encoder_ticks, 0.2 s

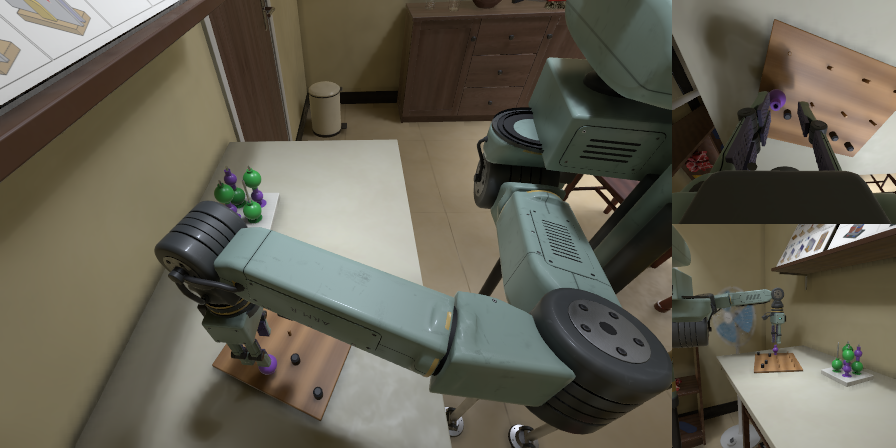R joints -95 101 81 99 77 97 165, 588 354 98, 0 -1 -100, 17 -98 1, 36. Torso joints 601. Base. Camera 392 511 583, 22 -65 -72, -96 -28 -4
967,3196,2971,3172,2929,3151,3920,36,601,0,0,2048

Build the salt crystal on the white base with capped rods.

954,3190,2977,3173,2940,3148,3934,36,601,0,0,2048
